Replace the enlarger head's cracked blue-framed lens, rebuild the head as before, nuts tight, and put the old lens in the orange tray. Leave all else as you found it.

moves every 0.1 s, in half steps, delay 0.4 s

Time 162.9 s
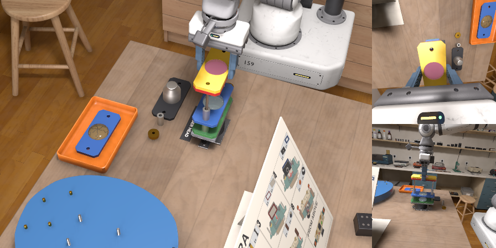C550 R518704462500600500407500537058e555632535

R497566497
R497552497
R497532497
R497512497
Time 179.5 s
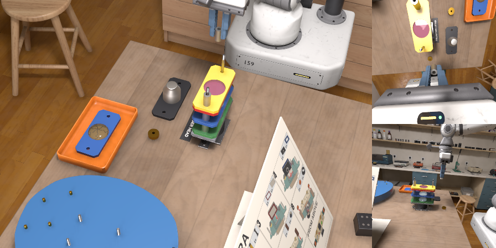C550 R521698487499600500407500537015e564628556

R499532490
R498516494
hold
hold
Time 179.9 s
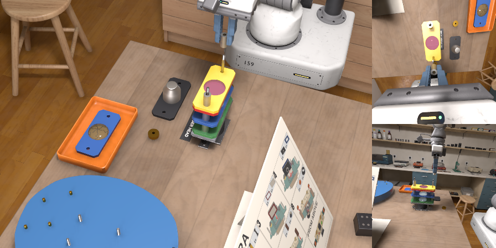C550 R522695475500600500407500536015e561629548

hold
R497504497
R497510497
R497514497
R497514497
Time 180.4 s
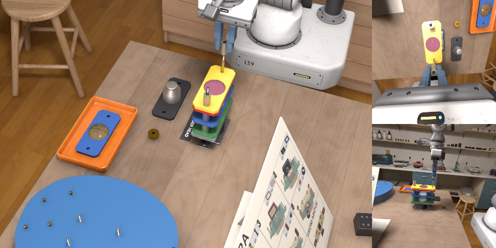C550 R523698474500600500407500536015e560629547

R499510496
hold
hold
R497498497
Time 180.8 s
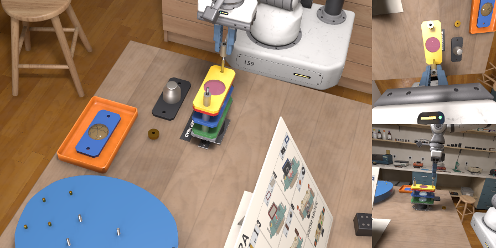C550 R523700474500600500407500536015e560629547

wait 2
R497514497
R497528497
R497542497
R499548496
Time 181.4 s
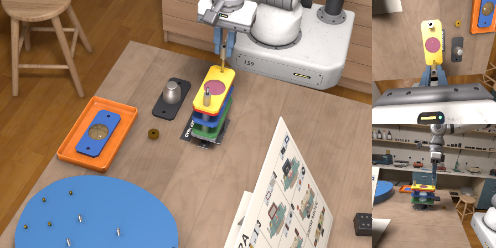C550 R523701474500600500407500536015e560629546

R497540497
R497526497
hold
R497504497
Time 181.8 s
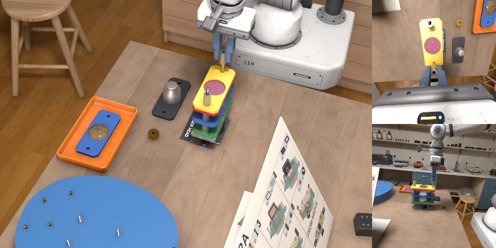C550 R523705474500600500407500536015e559629545

R497502497502502499500
hold
R497502497500500500500
hold
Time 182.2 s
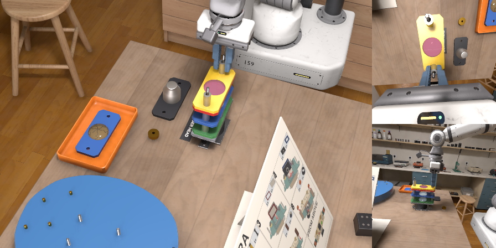C550 R523712474500600500407500536015e559629544

hold
hold
R497500497500500500517
hold
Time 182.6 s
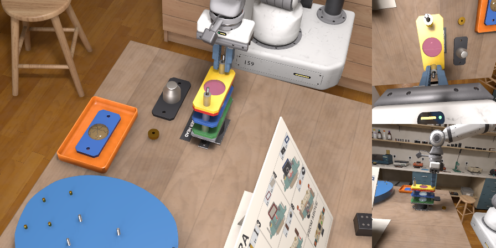C550 R523712474500600500407500537015e559630544

hold
hold
R499500496
hold
R499498496
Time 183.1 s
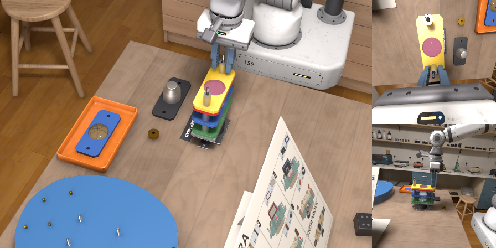C550 R523712474500600500407500537026e559630544

R497486497
R497472497
R499452498
R496434499502500499540
R475432507
R449448517500500500500
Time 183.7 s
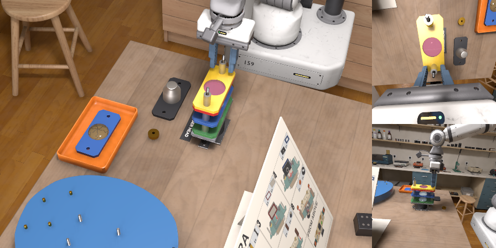C550 R523711474500600500407500537032e559629544

R430492524
R425538528
R427570527
R432582525
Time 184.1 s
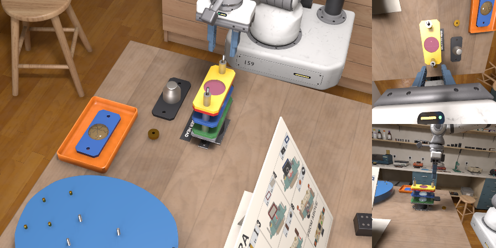C550 R521699475500600500407500537041e560629546

R440588521
R447592517
R464598512
R479596506
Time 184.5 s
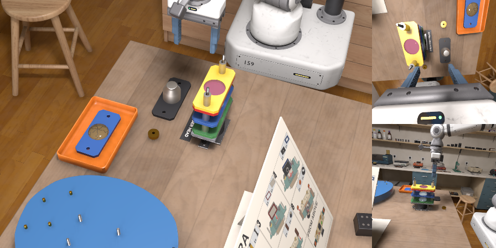C550 R508702481500600500407500537072e556630545

R490576501
R495552497
R498526499
hold
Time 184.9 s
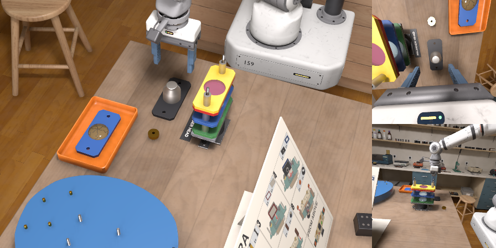C550 R496721485500600500407500537072e548632540

hold
hold
R497518497500500500496
R497536497
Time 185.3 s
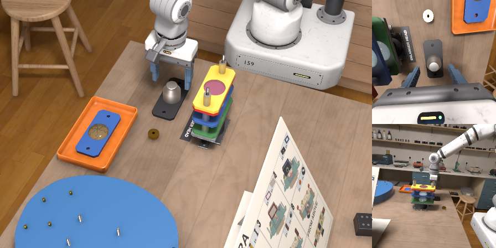C550 R495736486500600500407500536072e545634537

R497552497
R496556499
R496548499
R495534497
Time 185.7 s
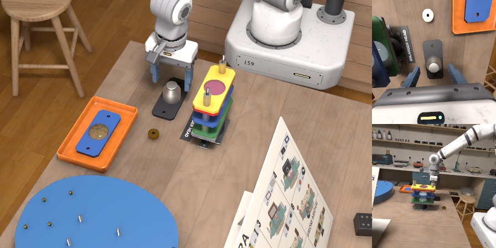C550 R495739486500600500407500536068e545634536

R498518499
hold
hold
R497500497500500500460
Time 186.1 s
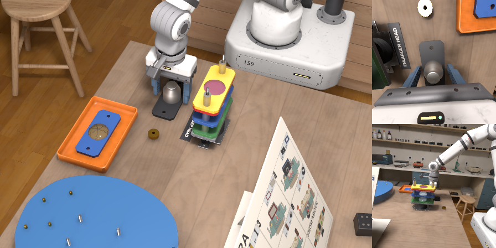C550 R495748486500600500407500536068e541636532

R497500497500500500460
R497500497500500500460
R497502497500500500460
R497502497502500499490
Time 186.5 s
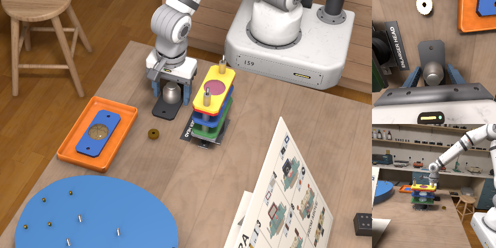C550 R495750487500600500407500536068e540637531

R497502497502500499490
R497502497500500500490
hold
hold
